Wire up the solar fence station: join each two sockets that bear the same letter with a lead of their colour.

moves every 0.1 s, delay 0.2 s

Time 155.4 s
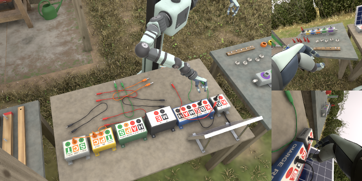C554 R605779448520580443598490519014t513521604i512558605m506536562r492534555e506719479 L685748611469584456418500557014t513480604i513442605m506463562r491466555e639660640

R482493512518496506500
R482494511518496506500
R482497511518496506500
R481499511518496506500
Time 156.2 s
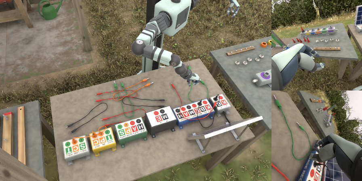C554 R589777459508600494596494527014t513521604i512558605m506536562r492534555e503717481 L685748610469584456418500557014t513480604i513442605m506463562r491466555e639660640

R483508509517496507500
R483510509517496507500
R483512508517496508500
R484514508517496508500
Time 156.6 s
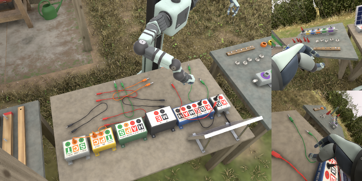C554 R582781464498598521595496532014t513521604i512558605m506536562r492534555e507715479 L685748610469584456418500557014t513480604i513442605m506463562r491466555e639660640

R485515508517497508500
R487517507517497508500
R488518506517497508500
R490520506517497509500
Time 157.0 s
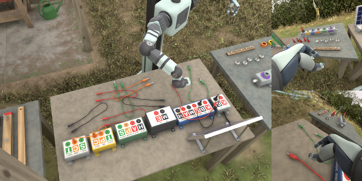C554 R575787467485588544593498536014t513521604i512558605m506536562r492534555e517715476 L685748610469584456418500557014t513480604i513442605m506463562r491466555e639660640

R491521506517497509500
R493523506513497507500
R494525507508498504500e524523498
R496519506
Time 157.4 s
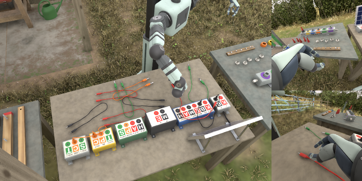C554 R571796470473573563592500540014t513521604i512558605m506536562r492534555e532720473 L685748610469584456418500557014t513480604i513442605m506463562r491466555e639660640

R498508503501500500500
hold
hold
hold
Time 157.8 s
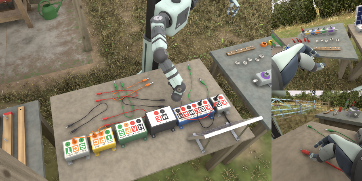C554 R570801471472571565592500540014t513521604i512558605m506536562r492534555e535725473 L685748611470584456418500557014t513480604i513442605m506463562r491466555e639660640

hold
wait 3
R497504505t500497500i500503500
R495509509
R494510510
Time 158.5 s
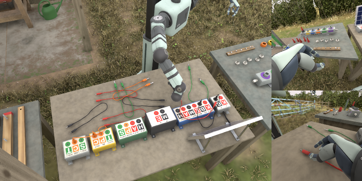C554 R570801471472571565592500540014t513521604i512559605m506536562r492534555e534725473 L685748611469584456418500557014t513480604i513442605m506463562r491466555e639660640

R495508508
R496508507i500499500
R497507506i500499500
R498507505
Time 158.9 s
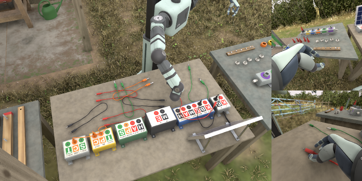C554 R568805475471571565592500540018t512518604i512561605m506536562r492534555e531727473 L685748611469584456418500557014t513480604i513442605m506463562r491466555e639660640

R498506503
R499503502
hold
R499501501
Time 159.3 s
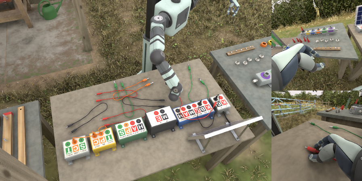C554 R567808476471571565592500540018t513518604i513560605m506536562r492534555e531729473 L685748611469584456418500557014t513480604i513442605m506463562r491466555e639660640

hold
Rt499501500i500499500
R499501501500500499500t499504500i500496500
R499502501
Rt499505500i500496500
Rt499505500i500495500
R498502501500500500500t498505500
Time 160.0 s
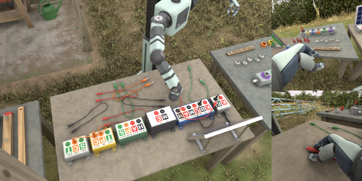C554 R568808476472571565592499540015t514520605i513558605m506536562r492534555e531729473 L685748611469584456418500557014t513480604i513442605m506463562r491466555e639660640

Rt498505500i500494500
Rt498505500i500494500
Rt498505500i500493500
Rt498506499i500492499
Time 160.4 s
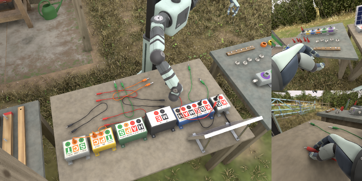C554 R568808476472571565592499540008t514525605i513555606m506536562r492534555e531729473 L685748611469584456418500557014t513480604i513442605m506463562r491466555e639660640

Rt498506499i500491499
Rt499506499i501492499
Rt499504499i501493498
Rt500510496i502487495m500500498r500500498
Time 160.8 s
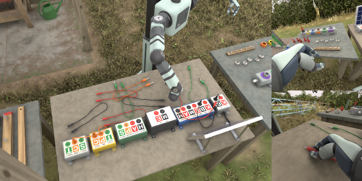C554 R568808476473571565592499540002t514528605i513550607m506536562r492534555e531729473 L685748611469584456418500557014t513480604i513442605m506463562r491466555e639660640

Rt500516494i503481492m500500497
R498499500t500517493r500500497
R498497500t500518493i503481492m500500497
R499494501t501515495i503484494r500500498
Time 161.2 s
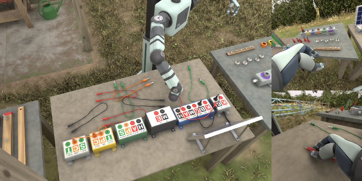C554 R568808476472571565592499540001t514529604i513549606m506536560r492534553e530729473 L685748611469584456418500557014t513480604i513442605m506463562r491466555e639660640

R499493501t501509497i501489496m500500497r500500498
R499495501t502507498i499490496r500500498
Rm500500497r500500498
R500499501t503508498i501491497r500501498
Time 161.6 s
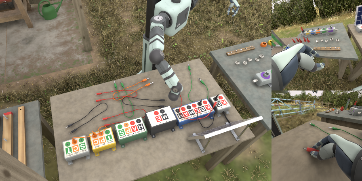C554 R567806476472571565592499540001t512529604i514549606m506537557r492534550e529727473 L685748611469584456418500557014t513480604i513442605m506463562r491466555e639660640

Rt502509497
Ri501492497m500501499r500501499
hold
Rt501512497i501488496m500501499r500501499
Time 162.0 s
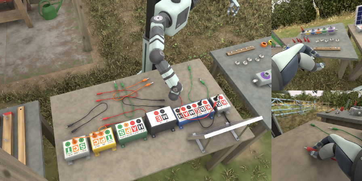C554 R567806476472571565592499540002t514528604i514549606m506537554r491535548e529727473 L685748610469584456418500557014t513480604i513442605m506463562r491466555e639660640

Rt502512496e500495500
Rm500500499r500501499e499491500
Ri502487495
Re500493499
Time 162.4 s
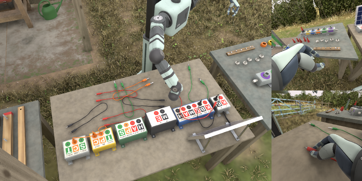C554 R567806476472571565592499540002t514529604i513549606m506538553r491536548e529725473 L685748610469584456418500557014t513480604i513442605m506463562r491466555e639660640

hold
Re501492499
R499499501500501500500
Re502493500
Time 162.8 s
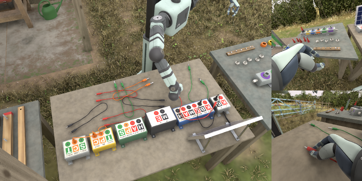C554 R567806476472571565592499540002t515529604i513549606m506538553r491536547e529722473 L685748610469584456418500557014t513480604i513442605m506463562r491466555e639660640

R499492501
R500482501
R501470500502502500500
R503459499504504501500t500512496
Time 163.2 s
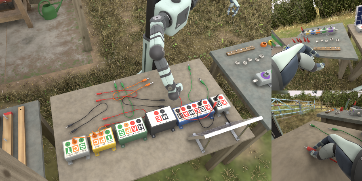C554 R567803476472571565592499540002t515529604i513549606m506538553r491536547e529718474 L685748610469584456418500557014t513480604i513442605m506463562r491466555e639660640

R506452498506508503500
R508450498509511504500
R510451497512512504500
R510453497513513503500
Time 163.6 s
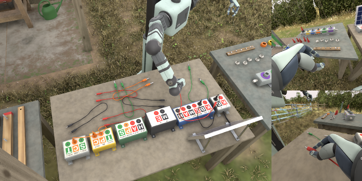C554 R570783476478563574596499529002t515529604i513549606m506538553r491536547e521710476 L685748611469584456418500557014t513480604i513442605m506463562r491466555e639660640

R510454497513513503500
R510454498512513502500
R511452498512513501500
R511451498513513501500
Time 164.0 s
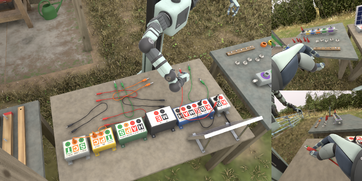C554 R575763475492547588599499510002t515529604i513549606m506538553r491536547e511710479 L685748610469584456418500557014t513480604i513442605m506463562r491466555e639660640

R511450499513513501500
R511449499512513500500
R511449499511513499500
R510449499511512498500t500513496
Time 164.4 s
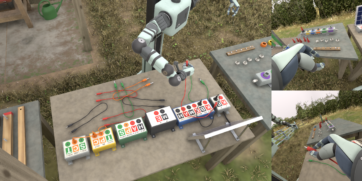C554 R581741474509530595600500491002t514529604i513549606m506538553r491536547e501715482 L685748610469584456418500557014t513480604i513442605m506463562r491466555e639660640

R510449499511512498500i502487495
R511449500511512498500t500512496
R510449500511511497500t500513496
R509449500510511496500t501514495i503486494
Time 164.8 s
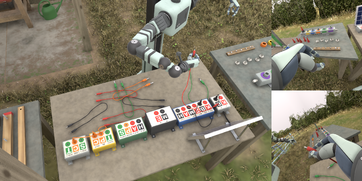C554 R586719473527514595596500473002t514529604i513549606m506538553r491536547e495720485 L685748610469584456418500557014t513480604i513442605m506463562r491466555e639660640

R508449501510511496500
R508448501510510496500t501517494i503483493
R506448501509510496500t501513496i501487496
R505448502508510496500t501512496
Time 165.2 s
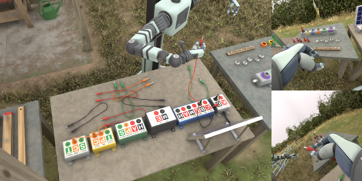C554 R590696472542498591591499458001t514529604i515549605m506538553r491536547e494720486 L685748610469584456418500557014t513480604i513442605m506463562r491466555e639660640

R504448502508510496500
R503448502508509496500
R501448502507509496500t502512496
R500448502507508496500
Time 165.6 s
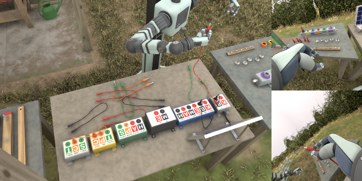C554 R592673472553485583584500446001t513529604i513549606m506538553r491536547e495716486 L685748610469584456418500557014t513480604i513442605m506463562r491466555e639660640

R499451502506508496500
R499456502505507496500
R499464502504506496500
R500473502503504497500
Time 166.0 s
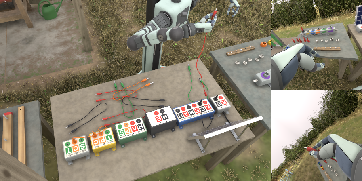C554 R592652472561474575577500437001t514529604i513549606m506538553r491536547e497710486 L685748610469584456418500557014t513480604i513442605m506463562r491466555e639660640

R499484502501503498500
R499493501
R499498501
hold
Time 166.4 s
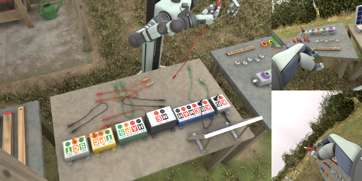C554 R592644472564471571574500433001t514529604i513549606m506538553r491536547e498707486 L685748611469584456418500557014t513480604i513442605m506463562r491466555e639660640

hold
hold
R499500502
hold
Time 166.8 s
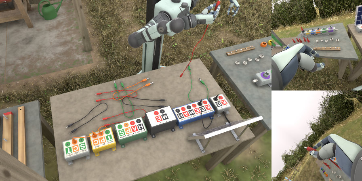C554 R592644472564471571574500433001t514529604i513549606m506538553r491536547e498707486 L685748610469584456418500557014t513480604i513442605m506463562r491466555e639660640

R499500502
hold
hold
hold
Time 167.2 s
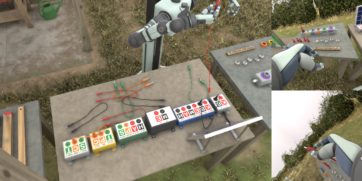C554 R592645472564471571574500433001t514529604i513549606m506538553r491536547e498707486 L685748610469584456418500557014t513480604i513442605m506463562r491466555e639660640

hold
hold
hold
hold
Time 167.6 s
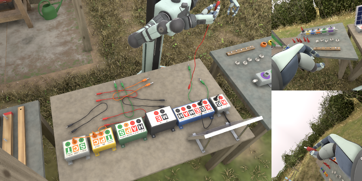C554 R592645472564471571574500433001t514529604i513549606m506538553r491536547e498707486 L685748610469584456418500557014t513480604i513442605m506463562r491466555e639660640

hold
hold
hold
hold
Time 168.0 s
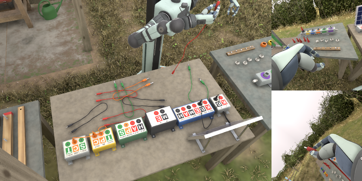C554 R592645472564471571574500433001t514529604i513549606m506538553r491536547e498707486 L685748610469584456418500557014t513480604i513442605m506463562r491466555e639660640

hold
hold
hold
hold
